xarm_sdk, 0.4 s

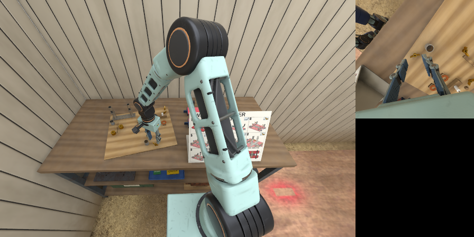R 416 257 85, 0 -1 -100, 46 89 -1, 46. Base. Head -2 48. Camera -1 132 728, 66 -2 -75, -3 -100 0
arm.set_servo_cartesian([416.0, 257.4, 85.4, -179.5, 0.4, 152.4])
arm.set_gripper_position(286)
base.move(0.0, 0.0, 0.0)
head.move(-1.9, 48.4)

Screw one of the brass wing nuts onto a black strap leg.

arm.set_servo_cartesian([416.6, 257.1, 69.7, -180.0, 0.1, 152.3])
base.move(0.1, -0.1, 0.0)
